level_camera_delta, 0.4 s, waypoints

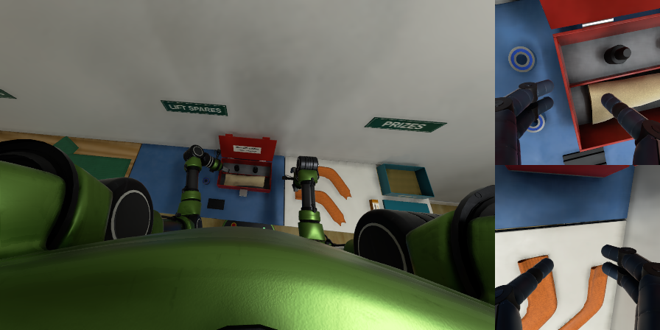R 260 881 288, 4 93 36, 3 -36 93, 58, tips 0 -38 145, 12 37 147, -12 37 146. L -158 911 359, 13 97 18, 92 -5 -38, 57, tips 0 38 145, 12 -37 147, -12 -37 147. Base. Camera 1014, 0 92 39, 100 0 0

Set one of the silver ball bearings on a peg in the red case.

R500500500500500500499t500500500i500501500m500500500 L471502514488443501499t500500500i500500500m500500500 B500500500
